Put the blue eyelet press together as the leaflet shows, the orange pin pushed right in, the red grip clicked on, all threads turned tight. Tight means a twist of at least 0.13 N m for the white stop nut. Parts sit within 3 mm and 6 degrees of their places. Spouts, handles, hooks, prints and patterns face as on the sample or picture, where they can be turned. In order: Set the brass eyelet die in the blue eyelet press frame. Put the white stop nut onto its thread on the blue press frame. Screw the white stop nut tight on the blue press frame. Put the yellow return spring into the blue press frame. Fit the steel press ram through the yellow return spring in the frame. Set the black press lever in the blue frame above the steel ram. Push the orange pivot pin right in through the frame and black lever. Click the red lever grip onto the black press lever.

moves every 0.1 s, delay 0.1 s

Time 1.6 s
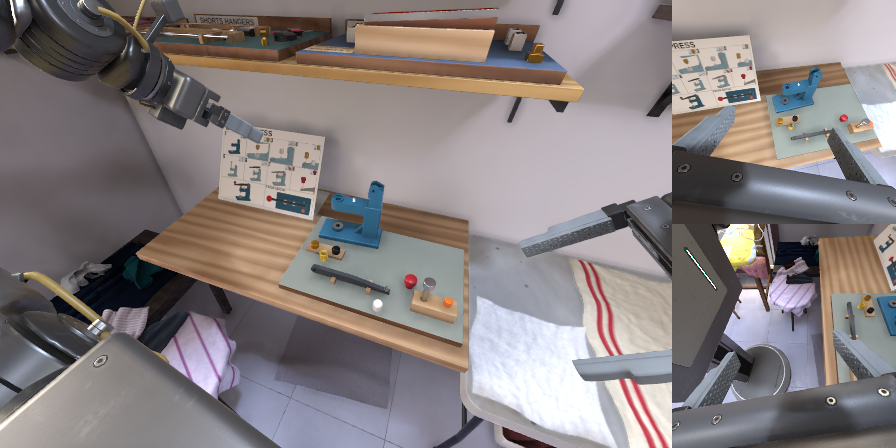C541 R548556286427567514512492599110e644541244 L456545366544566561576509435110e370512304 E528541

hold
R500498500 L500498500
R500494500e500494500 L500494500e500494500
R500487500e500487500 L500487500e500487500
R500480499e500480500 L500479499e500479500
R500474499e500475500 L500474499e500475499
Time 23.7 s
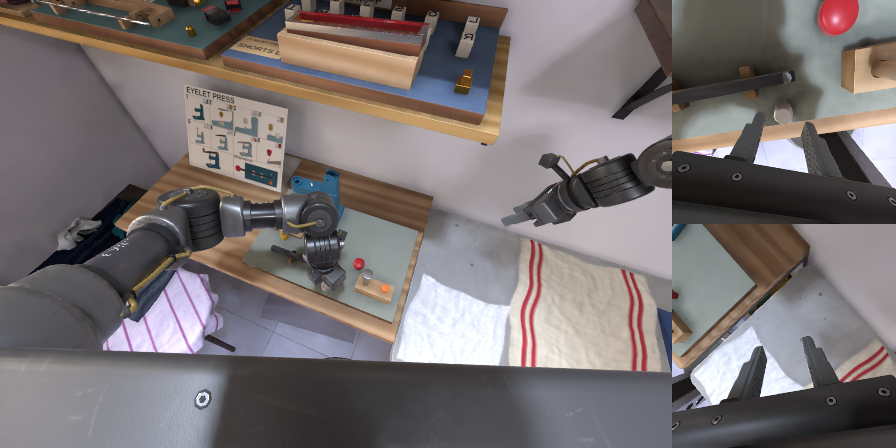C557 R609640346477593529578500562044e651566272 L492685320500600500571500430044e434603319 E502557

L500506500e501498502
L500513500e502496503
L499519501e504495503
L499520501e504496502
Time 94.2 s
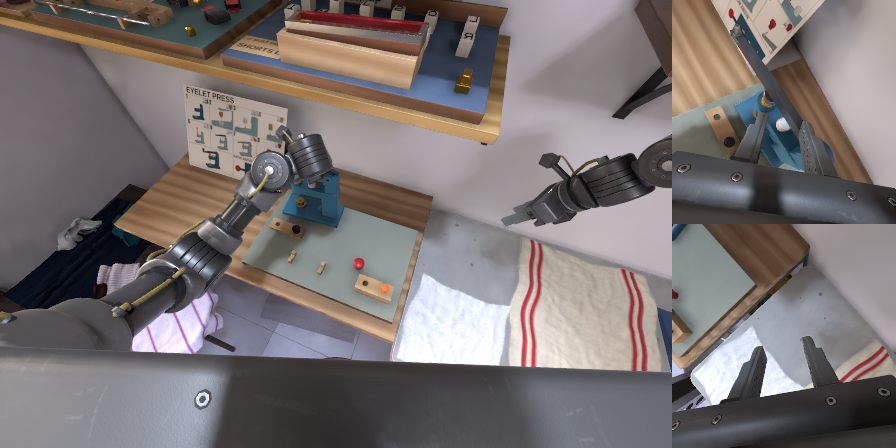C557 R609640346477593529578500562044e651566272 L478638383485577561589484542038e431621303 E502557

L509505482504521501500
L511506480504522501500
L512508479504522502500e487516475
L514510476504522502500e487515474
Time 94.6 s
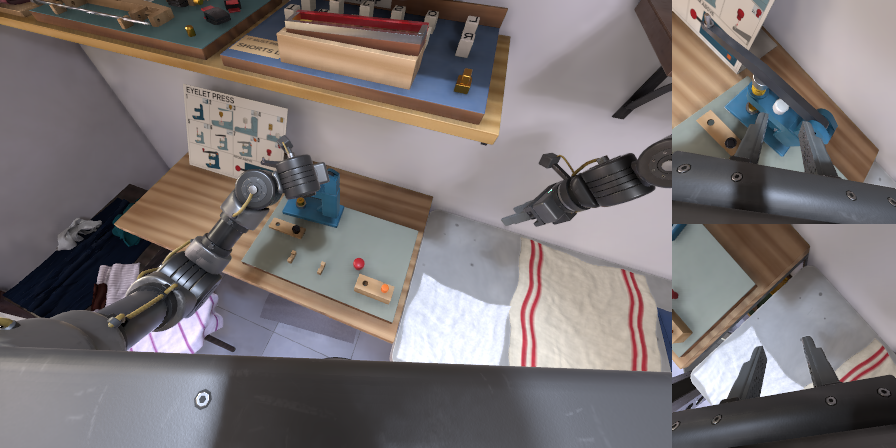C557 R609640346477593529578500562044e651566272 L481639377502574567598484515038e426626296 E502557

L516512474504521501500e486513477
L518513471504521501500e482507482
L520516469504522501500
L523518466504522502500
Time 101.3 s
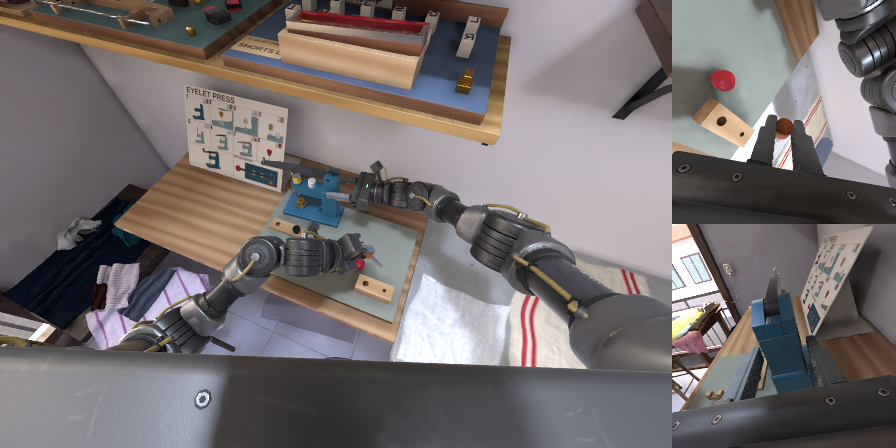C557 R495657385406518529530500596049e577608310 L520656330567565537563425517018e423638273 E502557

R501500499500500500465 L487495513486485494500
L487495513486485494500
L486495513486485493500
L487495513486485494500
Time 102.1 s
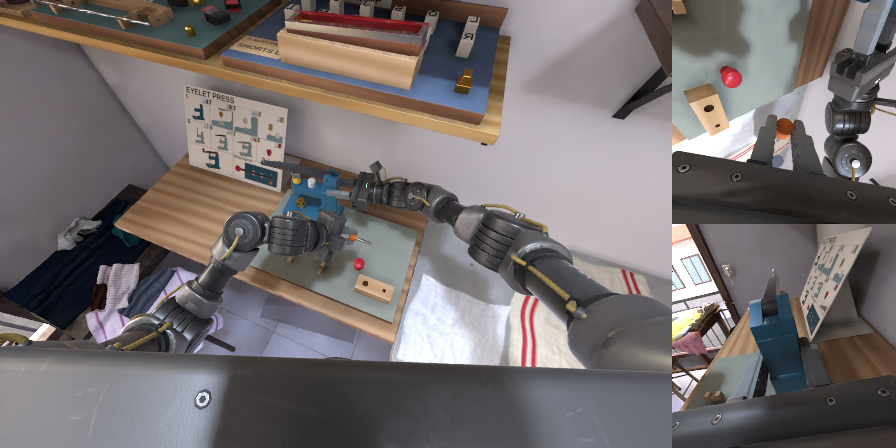C557 R494657385406517529530500595034e576608310 L510652339563568538534432565018e423636278 E502557

L487496512487483494500e504499505
L487496513487483493500e500497507
L488496513487483493500e493494511
L488496513488483493500e490492513
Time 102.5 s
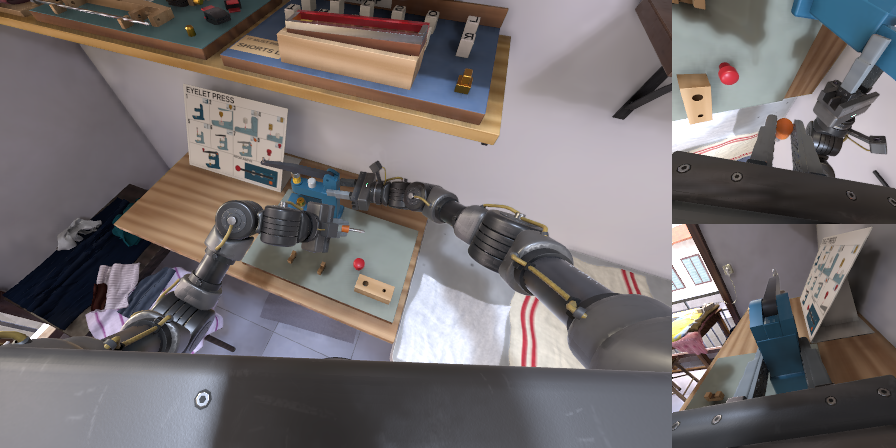C557 R494657385406517529530500595034e577608310 L505651344560569540513442581018e424635280 E502557

L488496512488483494500e488492513
L489497511488483493500e489492512
L489496512489483493500e492493511
L489497512489483493500e493494509
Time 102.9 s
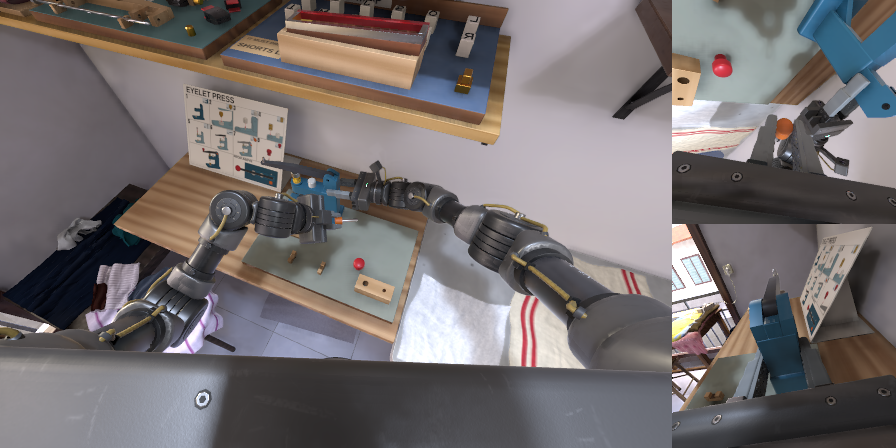C557 R494657385406517529530500595034e577608310 L500650349557571542489456589018e420632285 E502557

L490496512489483493500e492492510
L490497511489482493500e493492509
L490497511490482493500
L491497510490482493500e499497505
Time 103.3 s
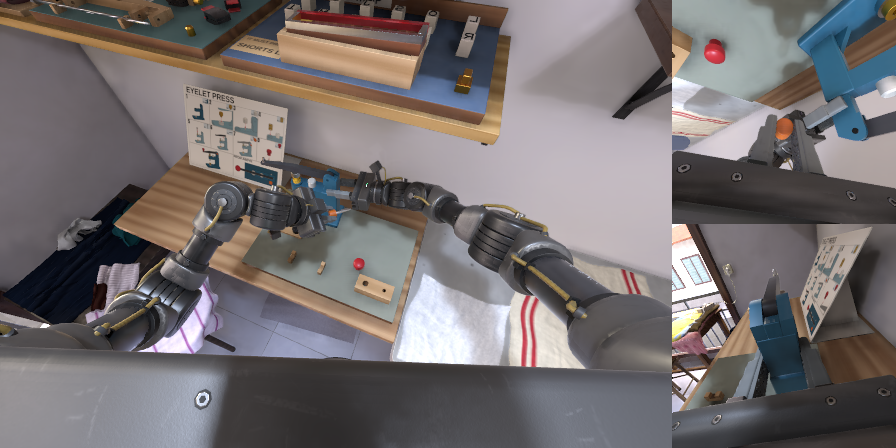C557 R494657385406517529530500595035e577608310 L496649354554572544465471589018e417629289 E502557

L492497510490482493500e495494508
L492497510490482493500e495494508
L492498510491482492500e499497505
L493498509491482492500e504501501
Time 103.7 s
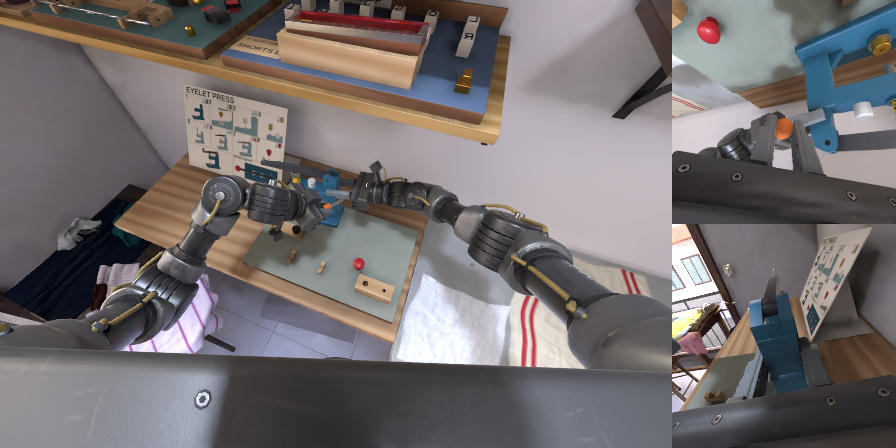C557 R494657385406517529530500595034e577608310 L493648358550573547443487581018e416628291 E502557

L494498508492482492500
L495498508492481492500
L496498508492481492500
L497498507492481491500
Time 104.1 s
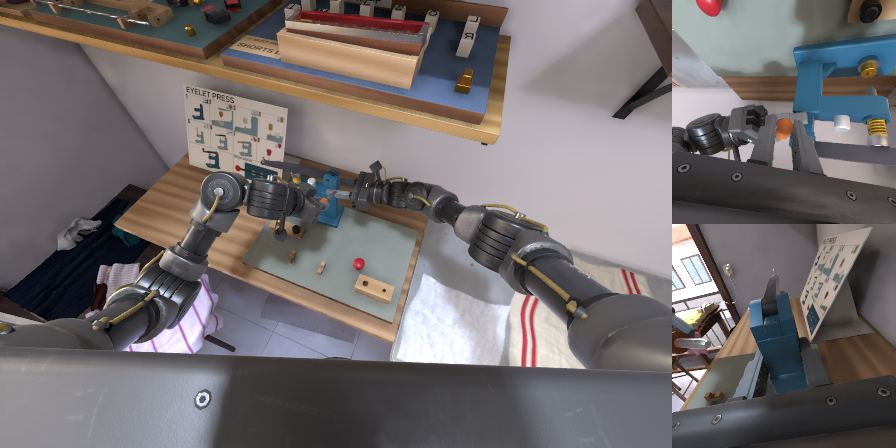C557 R494657385406517529530500595034e577608310 L490647362546573550425502566018e418628291 E502557

L497498507493482491500
L497499506493482492500
L498499507493482492500
L500499506494485493500
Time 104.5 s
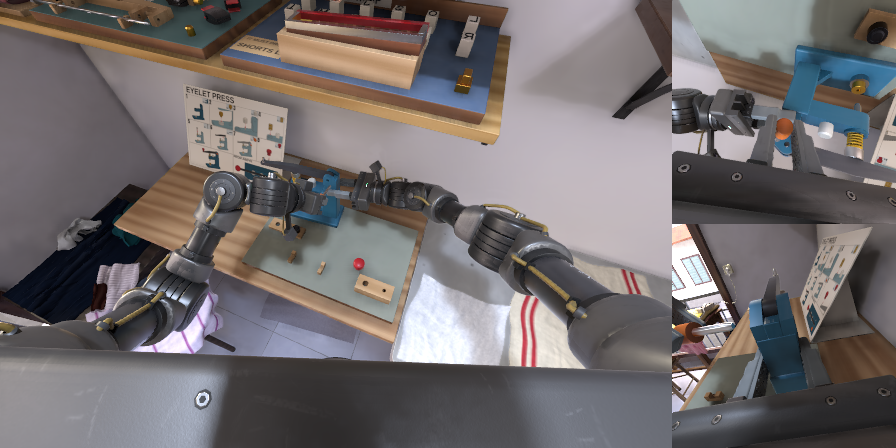C557 R494657385406517529530500595034e577608310 L489647364542574554412517545018e421629290 E502557

L500500506496489495500
L500499504498494497500
hold
hold
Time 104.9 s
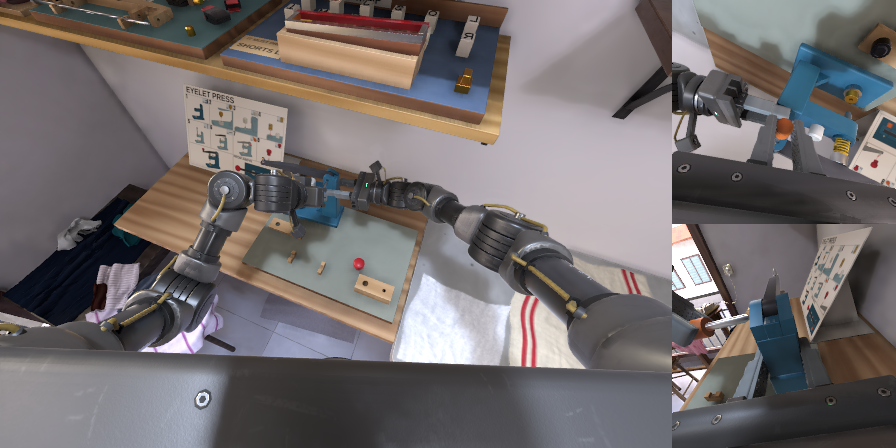C557 R494657385406517529530500595034e577608310 L489647367538574555408526529018e425630290 E502557

hold
hold
hold
L501499499
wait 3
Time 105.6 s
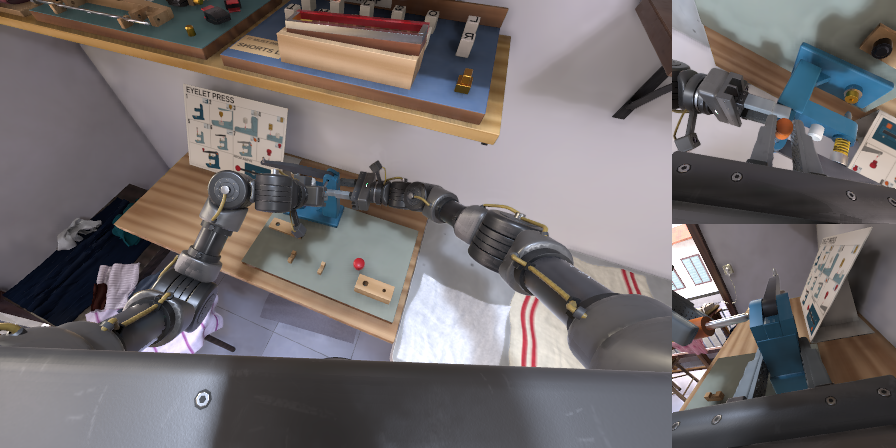C557 R494657385406517529530500595034e577608310 L489646367538574555408526529018e425630290 E502557

R500500499 L500500500
L501500502
L501500503
L502500504
R500500498500499500500 L502500505
R500500497501498500500 L502499507501499500500
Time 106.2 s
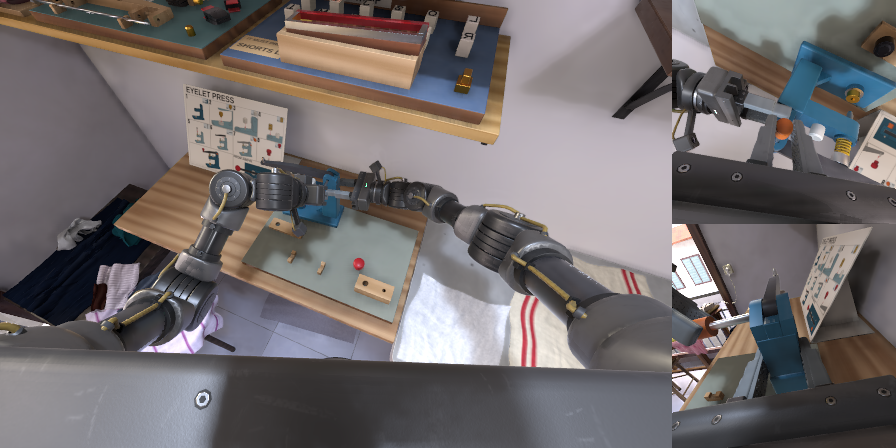C557 R494657385406517529530500595034e576608310 L490647368538574555408526529018e425630291 E502557

R499500496 L502499508
R499500495502497499500 L503499509
R499500494 L503499510501500500500
L503499509
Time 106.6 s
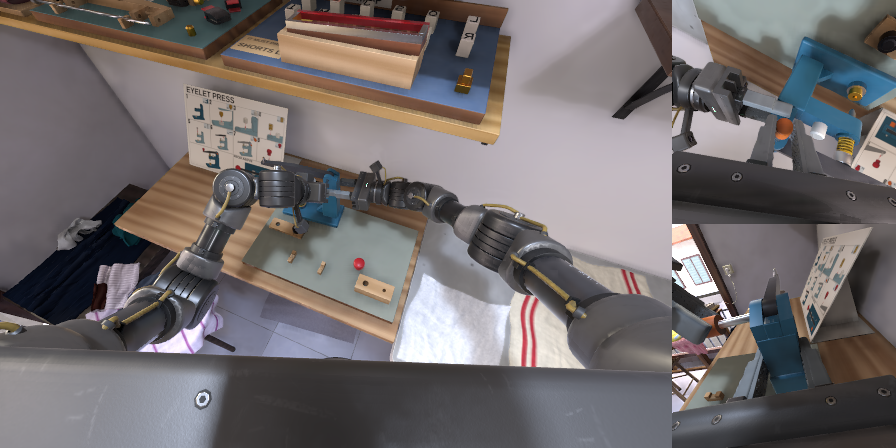C557 R494657385406517529530500595034e577608310 L490647370538574556408526529018e426629292 E502557

L502499507
hold
L501499503501499499500
hold
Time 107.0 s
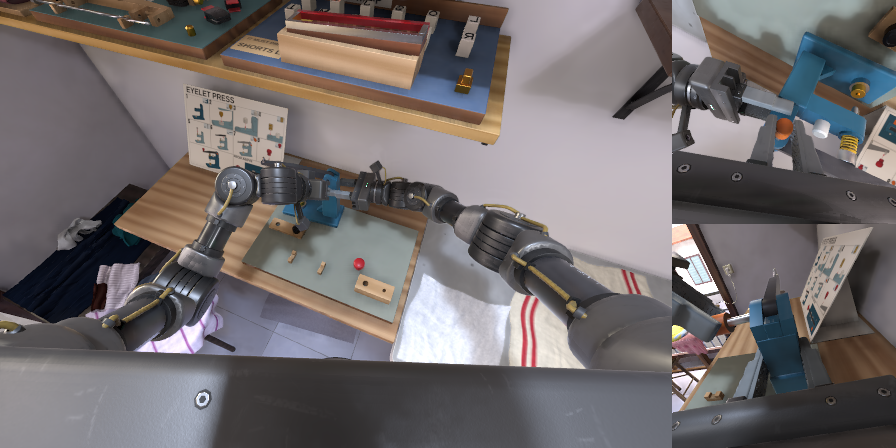C557 R494657385406517529530500595034e577608310 L491647372538574556408526529018e426628293 E502557

hold
hold
R499500496501498499500 L502499504500500500500
R499500497 L503499507
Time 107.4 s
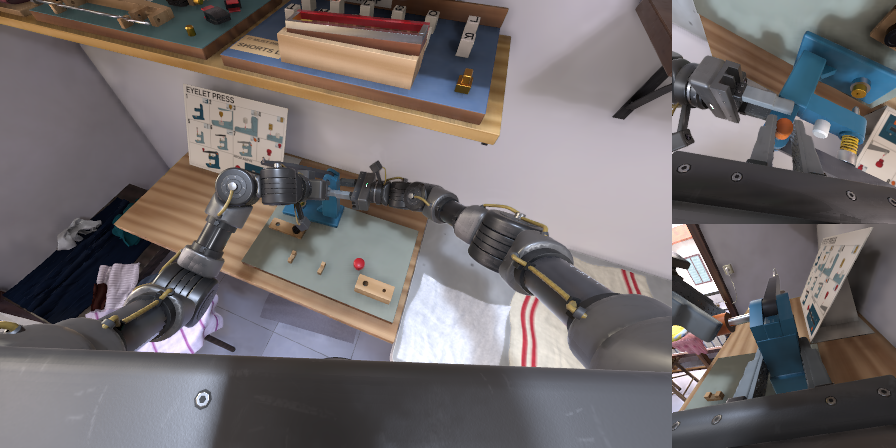C557 R494657385406517529530500595034e577608310 L491647372538573556408526529018e426629292 E502557

R500500497501499500500 L503499510
L504499511500500500500
L504499511
L504499511
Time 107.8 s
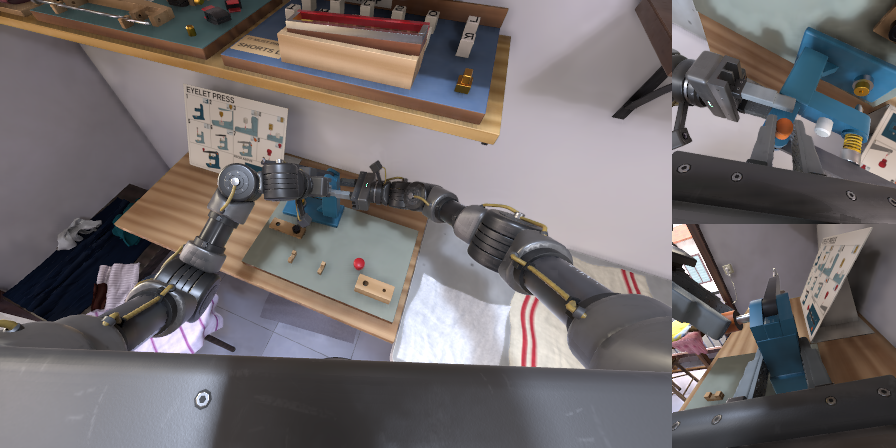C557 R495657385406517529530500595034e577608310 L492647375538574555408526529018e426628294 E502557

L504499511
L503499511
R499500497 L503499510
R499500496501498500500 L503499508
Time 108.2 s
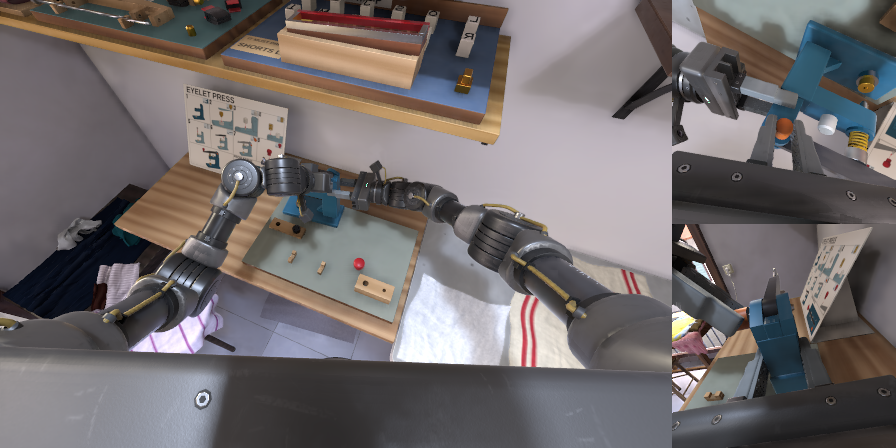C557 R494657385406517529530500595034e577608310 L493647378538574555408526529018e427626297 E502557

L503499507
R499500495
R499500496 L502499504
R499500497 L501499503
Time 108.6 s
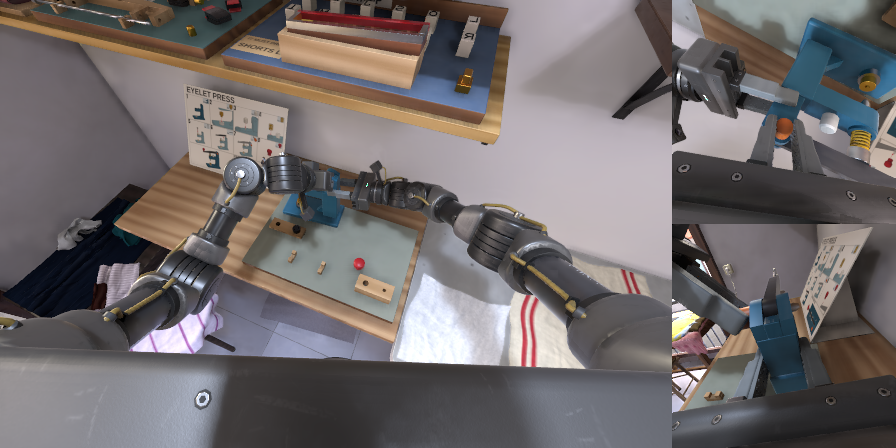C557 R495657386406517529530500595035e577608311 L493647379538574555408526529018e428625298 E502557

R500500498500499500500 L501500501
R500500499500500500500 L500500500
hold
L500500500500500500500
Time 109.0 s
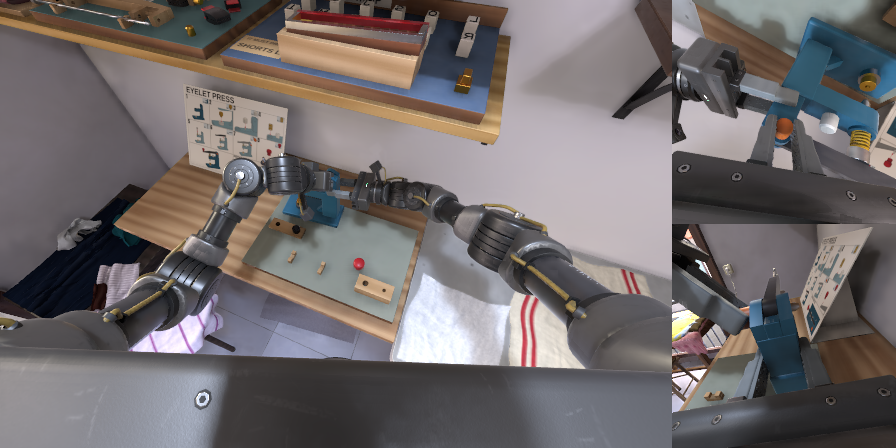C557 R494657385406517529530500595035e576608310 L493647379538574556408526529018e427626297 E502557

hold
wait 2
R500500499500500500511 L500500500500500500514
hold
hold
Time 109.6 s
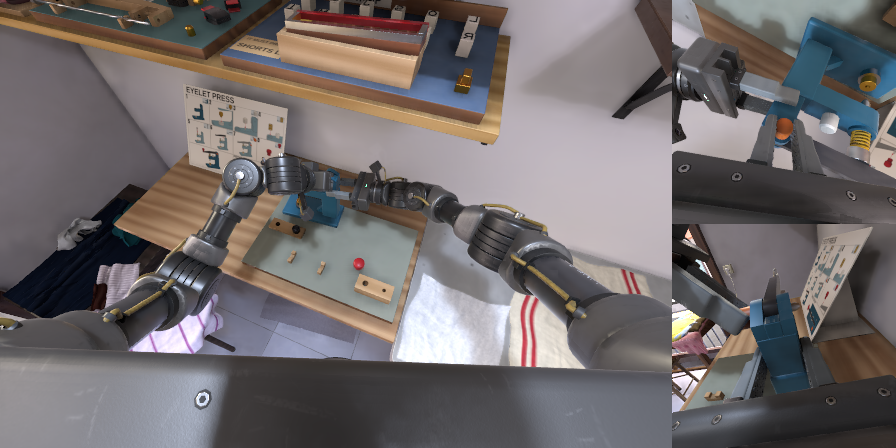C557 R494657385406517529530500596045e576608310 L493647379538574555408526529021e427626297 E502557

hold
R503499500 L499497498
R508498498 L497493494
R518497494 L494487486500500501522
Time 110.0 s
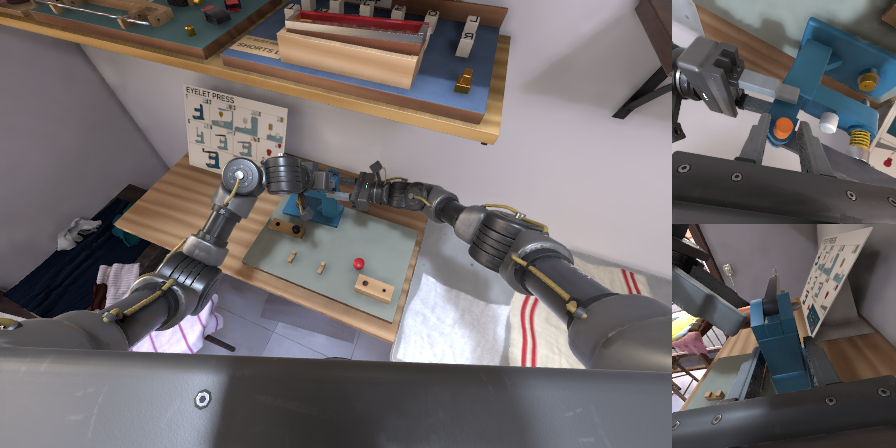C557 R495657385406517529530500595046e577608310 L493646378538574555408526529032e427626297 E502557

R528495489 L492481476500500502500e507500501
R538495484 L495484466501499504500e500497504
R544496479 L504495458501499506500e481488513
R547499475 L512511453501499507500e469481519
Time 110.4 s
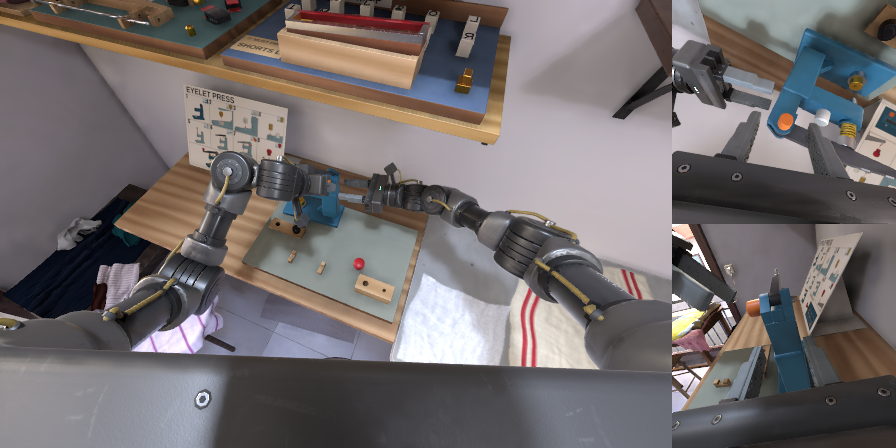C557 R505655381406517530530500595046e588609307 L490640369535575556407523528054e429626297 E502557

R548501471 L517524451500500506500e475483516
R548502468 L520533452500500505500e493497501
R548503466 L524536454500500505500e507511488
R548503465 L527536456500499505500e508515482
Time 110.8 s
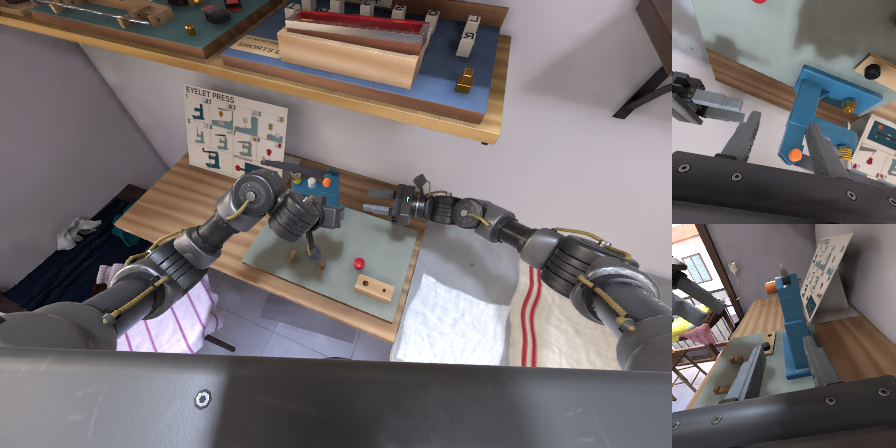C557 R524655370406518530530500595046e608609297 L497649351529576558405515528054e421621301 E502557

R547504464 L528538458500499505500e502504494
R546505464 L526540461500500505500e501489513
R545506464 L525544466500500505500
R544506466 L524546473500500505500
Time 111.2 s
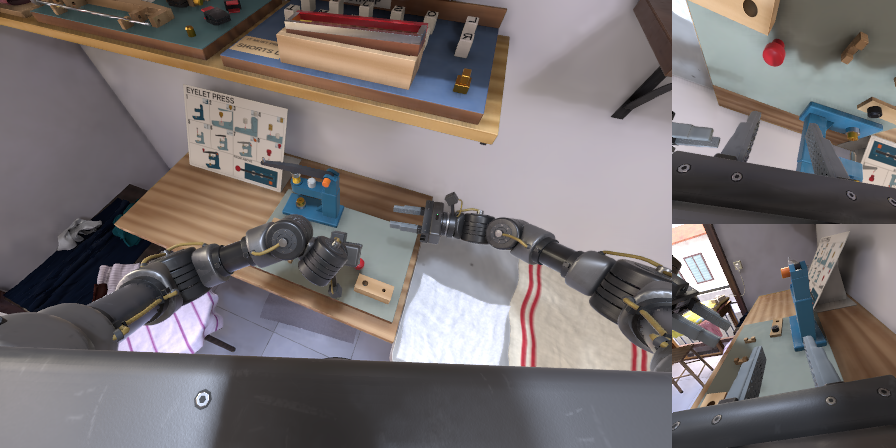C557 R541657357406518530530500595046e622608285 L507663336523578558404508527054e423624299 E502557

R542506467 L522547483500499506500
R536505472 L517541493501500505500
R525503479 L512531500501500504500
R514502487 L505519504
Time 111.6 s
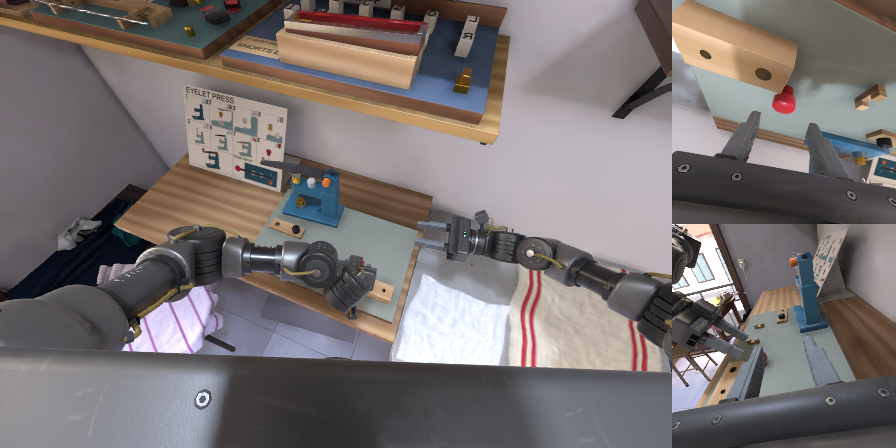C557 R556659345406517530530500595046e633604273 L515680331517579560403501526054e432617308 E502557

hold
R501500499
L500500500
hold
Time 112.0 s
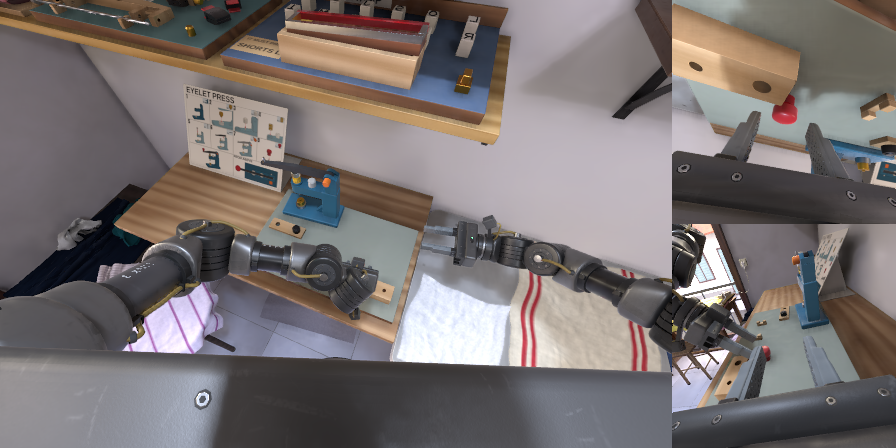C557 R559660343406517529530500595046e636603270 L516683331516579560403500526054e437615310 E502557

hold
L500504503
L501509506
L502514510e510492507
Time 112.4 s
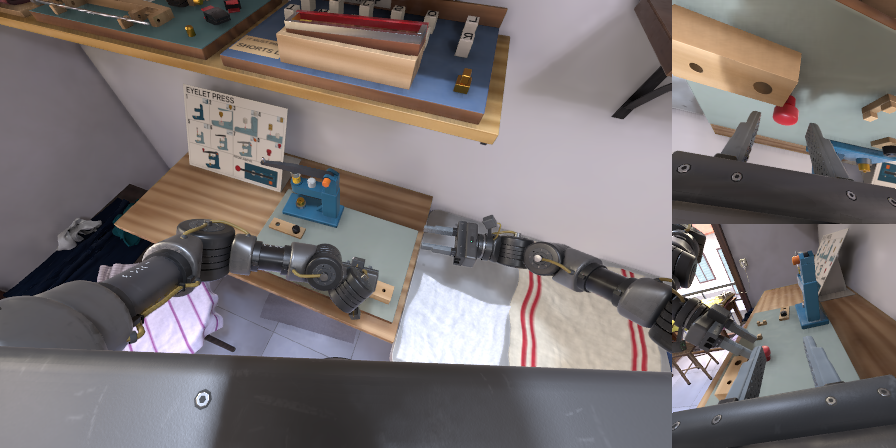C557 R559660343406517529530500595046e635603271 L516684332516579560403500526054e437614310 E502557

L503516512e512492506
L503515512e511494505
L502513510e508497502
L502508505e505499501
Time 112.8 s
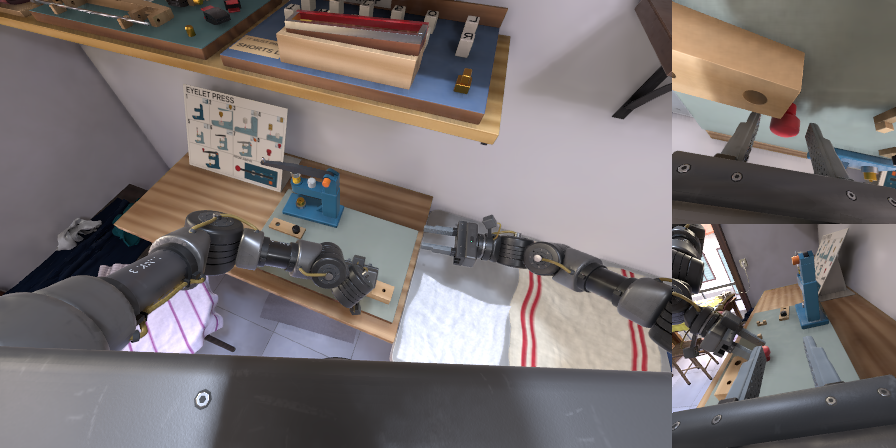C557 R559659343406517529530500595046e635603271 L517690336516579560403500526054e440611312 E502557

Le503499500
L500500500
L499499500500500500460
L499500500500500500460
L500500500500500500460
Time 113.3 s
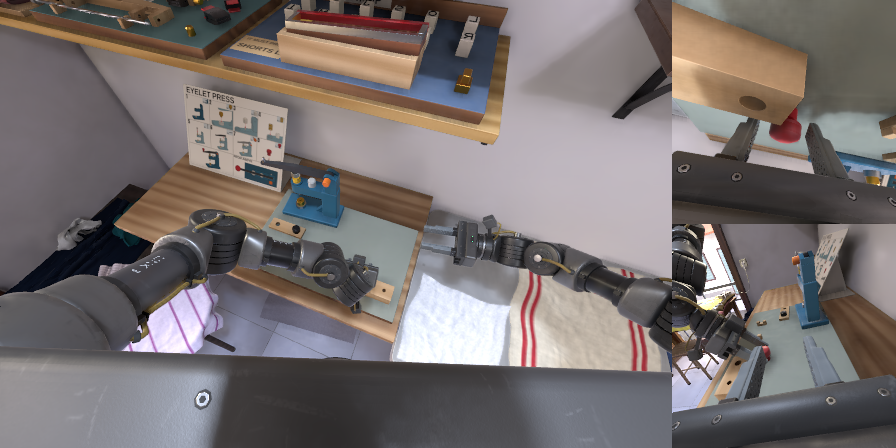C557 R559659343406517529530500595046e635603271 L517691337516579560403500526054e442611312 E502557

L500500500500500500460
L500500500500500500490
L500499500500500500490
L500500500500500500490
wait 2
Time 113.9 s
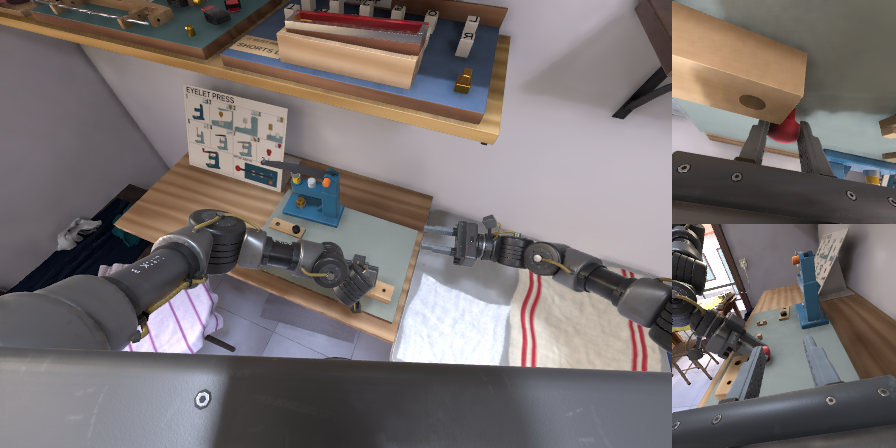C557 R559659343406517529530500595046e635603271 L517691337516579560403500526032e442611312 E502557

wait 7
L499500500
hold
hold
L499493501
L498485502
L492471508
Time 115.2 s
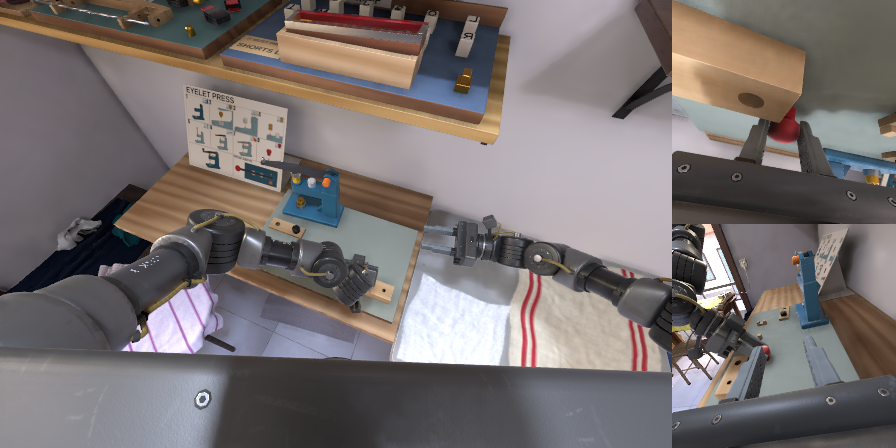C557 R559659343406517529530500595046e635603271 L517690338516579560403500526032e441611312 E502557

L484462514e475497503
L474456523e467496504
L468456528500501500500e465494503
L464459533
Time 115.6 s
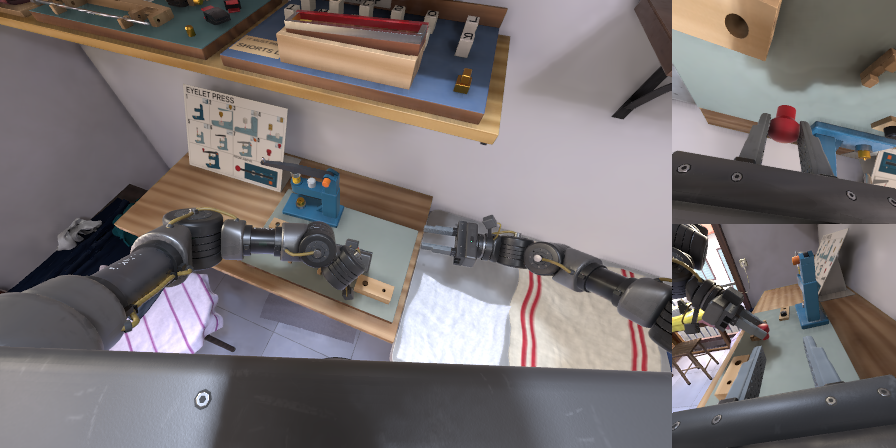C557 R559659343406517529530500595046e635603271 L510676343516579559403500526032e433610314 E502557

L462461534
L461463535
L461464535e470481508
L461465536e470474512
